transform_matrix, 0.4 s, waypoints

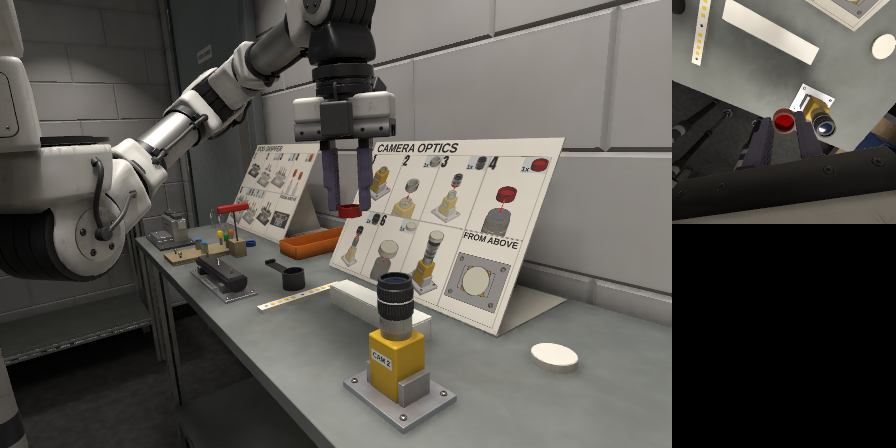R 533 -165 209, 1 0 -100, 62 -78 0, 27. Base. Camera 249 -555 289, 55 81 -22, 82 -57 -6
matrix: 0.781 0.624 0.006 0.533 0.624 -0.781 0.002 -0.165 0.006 0.002 -1.000 0.209; gripper: 0.027
base: 0.000 0.000 0.000

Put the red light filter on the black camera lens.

matrix: 0.593 0.805 0.011 0.520 0.805 -0.593 -0.001 -0.251 0.006 0.009 -1.000 0.201; gripper: 0.000
